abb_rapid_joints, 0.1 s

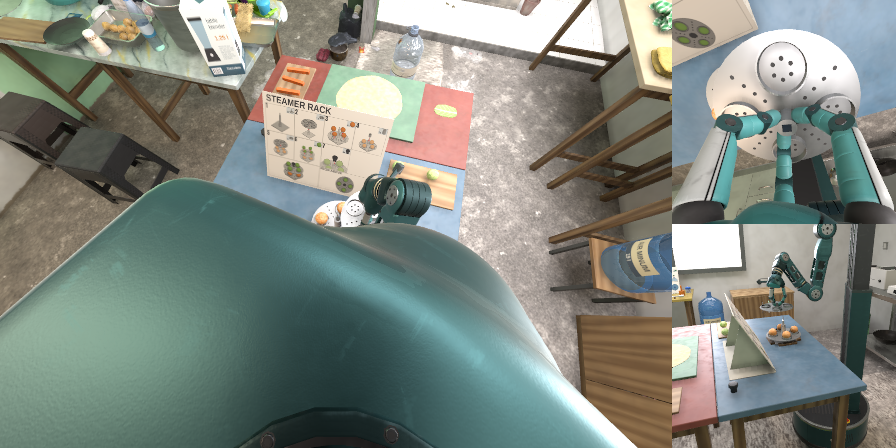R joints -11 3 142 32 -113 150, 343 104 181, 1 -1 -100, -47 -88 0, 17, tips 0 -13 150, 16 9 150, -15 9 151. Torso joints 725. Base. Head 37 70. Camera 74 33 793, 28 21 -94, 61 -80 0
MoveAbsJ [-10.7,2.5,141.8,32.4,-112.6,149.5], vmax, fine, tool0;
g_MoveTo 16.7;
Set_thumb [0.0,-13.3,150.4];
Set_index [16.4,9.4,150.5];
Set_middle [-15.5,8.9,150.5];
Set_torso [724.8];
Set_base [0.0,0.0,0.0];
Set_head [37.3,69.7];

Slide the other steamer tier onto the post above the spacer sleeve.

MoveAbsJ [-21.5,2.5,141.4,31.3,-111.5,151.4], vmax, fine, tool0;
g_MoveTo 1.8;
Set_thumb [0.0,9.0,136.6];
Set_index [-13.5,-7.5,129.4];
Set_middle [14.2,-7.9,128.7];
